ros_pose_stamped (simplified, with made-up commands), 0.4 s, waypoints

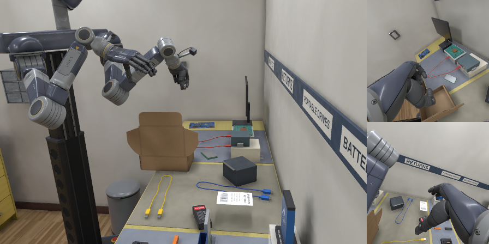R 505 -17 504, 24 38 -89, 94 13 31, 96, tips 15 -12 123, 21 106 124, 4 106 125, -13 107 122, -28 104 102. L 494 276 395, 12 7 -99, 37 -93 -2, 18, tips 17 -24 107, 17 -70 108, 7 -43 74, -10 -40 66, -22 -39 59. Base. Camera 1280 -815 656, -57 77 -30, 81 58 -6
right_pose: {position: {x: 0.5045, y: -0.0166, z: 0.5035}, orientation: {x: -0.617, y: -0.752, z: -0.230, w: 0.026}}
right_gripper: {position: 0.0960}
right_thumb: {thumb_x: 0.0150, thumb_y: -0.0120, thumb_z: 0.1231}
right_index: {index_x: 0.0211, index_y: 0.1056, index_z: 0.1242}
right_middle: {middle_x: 0.0040, middle_y: 0.1063, middle_z: 0.1253}
right_ring: {ring_x: -0.0125, ring_y: 0.1067, ring_z: 0.1216}
right_little: {little_x: -0.0281, little_y: 0.1044, little_z: 0.1022}
left_pose: {position: {x: 0.4944, y: 0.2762, z: 0.3948}, orientation: {x: -0.979, y: -0.189, z: -0.066, w: 0.025}}
left_gripper: {position: 0.0184}
left_thumb: {thumb_x: 0.0168, thumb_y: -0.0235, thumb_z: 0.1065}
left_index: {index_x: 0.0172, index_y: -0.0703, index_z: 0.1079}
left_middle: {middle_x: 0.0066, middle_y: -0.0435, middle_z: 0.0739}
left_ring: {ring_x: -0.0100, ring_y: -0.0402, ring_z: 0.0660}
left_little: {little_x: -0.0215, little_y: -0.0387, little_z: 0.0592}
base: {forward: 0.0000, left: 0.0000, turn_left: 0.000}

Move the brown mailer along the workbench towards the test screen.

right_pose: {position: {x: 0.5043, y: -0.0180, z: 0.5037}, orientation: {x: -0.618, y: -0.752, z: -0.229, w: 0.025}}
left_pose: {position: {x: 0.4942, y: 0.2748, z: 0.3953}, orientation: {x: -0.979, y: -0.189, z: -0.071, w: 0.026}}
left_gripper: {position: 0.0186}
left_thumb: {thumb_x: 0.0174, thumb_y: -0.0233, thumb_z: 0.1059}
left_middle: {middle_x: 0.0066, middle_y: -0.0436, middle_z: 0.0732}
left_ring: {ring_x: -0.0101, ring_y: -0.0404, ring_z: 0.0652}
left_little: {little_x: -0.0213, little_y: -0.0386, little_z: 0.0592}
base: {forward: -0.0176, left: -0.0732, turn_left: -0.076}
